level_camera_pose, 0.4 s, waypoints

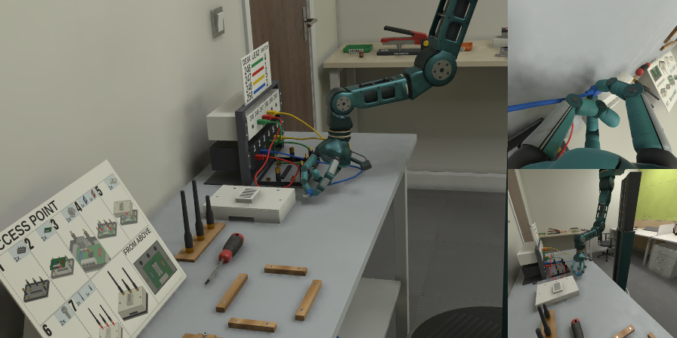R 95 730 1820, -53 70 -49, -51 -72 -47, 23, tips 0 29 106, 13 7 150, -13 7 150. Base. Camera 1556, -3 34 94, 100 8 0
R524683705447570451449428453023t500500500i500500500m500500500 B500500500

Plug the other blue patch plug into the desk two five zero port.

R534663734433569472436428473008i482490488m517490489
